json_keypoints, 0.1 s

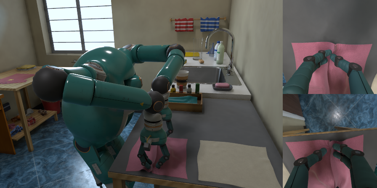R 347 -377 23, -2 1 -100, -100 -3 2, 14, tips 0 -17 145, 12 15 146, -12 15 146. L 334 -193 18, 0 1 -100, 100 3 0, 0, tips 0 9 145, 12 -3 148, -12 -13 145. Base. Camera 516 -1000 524, -29 89 -35, 95 30 -4
{"right": {"points": [349.4, -377.9, 143.0, 364.4, -376.6, 22.7, 329.9, -377.5, 23.3], "thumb": [0.0, -16.5, 145.2], "index": [11.5, 14.9, 146.4], "middle": [-11.5, 15.2, 146.2]}, "left": {"points": [333.8, -193.3, 138.3, 343.6, -192.3, 18.2, 323.7, -193.0, 18.3], "thumb": [0.0, 8.7, 144.8], "index": [11.5, -2.7, 147.6], "middle": [-11.5, -12.7, 144.9]}, "base": [0.0, 0.0, 0.000]}

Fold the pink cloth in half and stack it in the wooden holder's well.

{"right": {"points": [353.4, -378.0, 142.0, 374.4, -376.5, 21.6, 327.9, -377.8, 22.4], "thumb": [0.0, -22.3, 145.3], "index": [11.5, 21.6, 146.4], "middle": [-11.5, 21.5, 146.1]}, "left": {"points": [333.8, -193.2, 135.4, 343.5, -192.3, 15.3, 323.5, -192.9, 15.4], "thumb": [0.0, 2.3, 142.6], "index": [11.5, 6.2, 144.1], "middle": [-11.5, -13.1, 144.9]}, "base": [0.0, 0.0, 0.001]}
